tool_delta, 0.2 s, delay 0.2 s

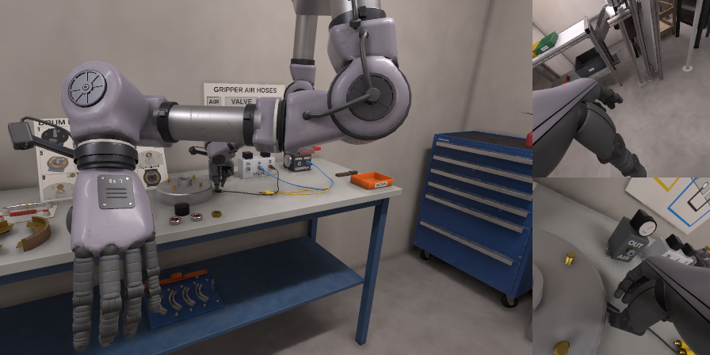R -171 388 1116, 0 100 -2, 11 2 99, 23, tips 15 28 124, 22 66 125, 5 66 125, -11 40 66, -27 38 59. L -189 232 286, -21 98 2, -53 -13 84, 96, tips 15 12 123, 26 -105 124, 5 -106 125, -16 -106 122, -40 -102 103. Base. Camera 1281, 1 30 95, 100 -3 0

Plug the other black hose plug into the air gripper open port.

R501500518500500500501t500500500i500500500m500501500r500500500l500500500 L500500500 B500500500
